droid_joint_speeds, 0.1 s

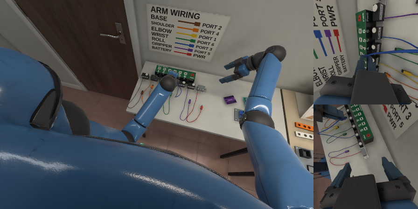R joints 3 46 58 34 -101 -82, 688 -124 198, 3 54 -84, 100 -6 0, 94. L joints -14 4 103 -17 -64 -79, 608 145 125, 73 9 -68, -69 11 -72, 12. Torso joints 732. Camera 87 25 817, 41 17 -90, 39 -92 0

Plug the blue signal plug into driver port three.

[0.00, -0.01, 0.02, 0.00, -0.01, 0.00, 0.00, 0.33, 0.58, -0.57, 0.33, -0.29, 1.76, 1.00, 0.000]
